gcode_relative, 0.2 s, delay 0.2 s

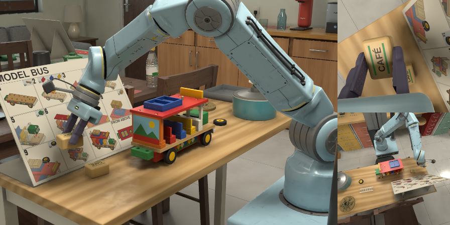R 553 355 131, 17 50 -85, 96 -29 2, 37. Camera -273 1010 485, 59 -76 -28, -79 -62 0

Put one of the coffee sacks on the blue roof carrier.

G91 G1 X-9.1 Y-42.8 Z21.7 A0.1 B-0.1 C-9.4 S27.1
